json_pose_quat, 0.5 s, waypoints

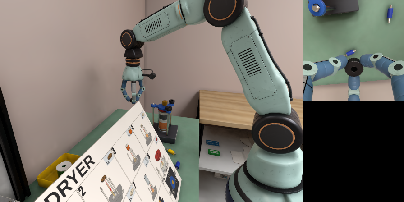R 472 -143 185, 1 0 -100, 58 82 0, 22, tips 0 -19 146, 18 9 146, -16 10 146. Base. Camera 203 543 448, 24 -91 -35, -96 -27 3
{"arm": {"position": [0.472, -0.143, 0.185], "rotation": [0.003, 0.304, 0.953, 0.000], "gripper": 0.022, "thumb": [0.000, -0.019, 0.146], "index": [0.018, 0.009, 0.146], "middle": [-0.016, 0.010, 0.146]}, "base": [0.000, 0.000, 0.000]}

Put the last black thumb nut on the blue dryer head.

{"arm": {"position": [0.390, -0.185, 0.197], "rotation": [-0.003, -0.002, 1.000, -0.001], "gripper": 0.008, "thumb": [0.000, -0.009, 0.142], "index": [0.004, 0.002, 0.139], "middle": [-0.005, 0.003, 0.140]}}
